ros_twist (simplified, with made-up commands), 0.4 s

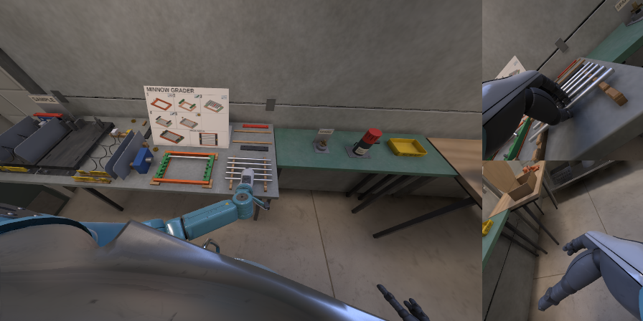R 212 -399 922, 84 22 -49, 0 -91 -42, 96, tips 15 -12 123, 21 106 124, 4 106 125. L 476 114 873, 42 11 -90, -87 -22 -44, 6, tips 15 -37 124, 24 -58 125, 6 -58 125. Base. Head 18 52. Camera 98 24 1511, 58 19 -79, 32 -95 0

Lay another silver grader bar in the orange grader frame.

right_twist: {linear: {x: 0.000, y: 0.000, z: 0.000}, angular: {x: 0.00, y: 0.00, z: 0.00}}
right_gripper: {position: 0.096}
right_thumb: {thumb_x: 0.000, thumb_y: 0.000, thumb_z: 0.000}
right_index: {index_x: 0.000, index_y: 0.000, index_z: 0.000}
right_middle: {middle_x: 0.000, middle_y: 0.000, middle_z: 0.000}
left_twist: {linear: {x: 0.003, y: 0.066, z: 0.083}, angular: {x: 0.00, y: 0.00, z: 0.00}}
left_gripper: {position: 0.000}
left_thumb: {thumb_x: -0.002, thumb_y: -0.003, thumb_z: -0.001}
left_index: {index_x: 0.000, index_y: 0.000, index_z: 0.000}
left_middle: {middle_x: 0.000, middle_y: 0.003, middle_z: 0.000}
cmd_vel: {linear: {x: 0.000, y: 0.000}, angular: {z: 0.000}}
head: {pan: 0.00, tilt: 0.00}
